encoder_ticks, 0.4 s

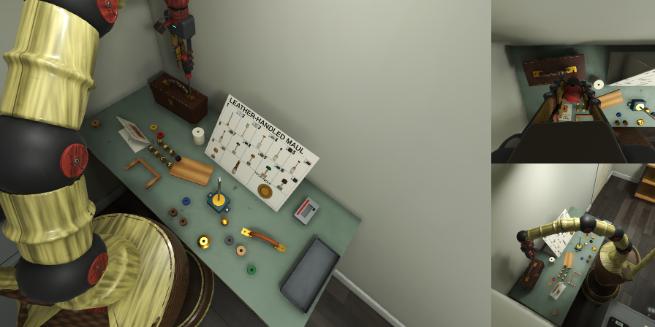R joints -3 33 18 60 0 67 29, 765 38 308, 2 -1 -100, -44 -90 0, 31. Torso joints 238. Base. Camera 54 -276 886, 50 0 -87, 20 -97 12
2013,2426,2253,2735,2042,2808,2381,31,238,0,0,2048

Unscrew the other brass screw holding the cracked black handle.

2015,2431,2250,2729,2045,2813,2987,22,238,0,0,2048
